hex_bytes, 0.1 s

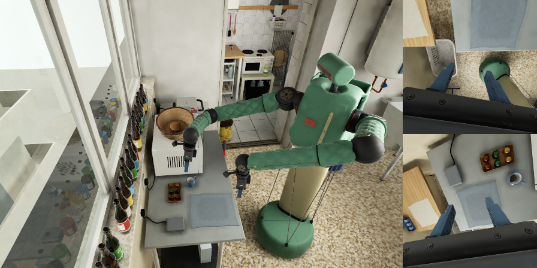R -78 1006 1010, -13 98 -14, 0 15 99, 60. L 216 1036 858, 0 100 0, 16 0 99, 60. Camera 1379, 1 61 80, 100 -1 0

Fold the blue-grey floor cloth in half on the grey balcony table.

7B972791981C81971C7468038129207FF81889A746
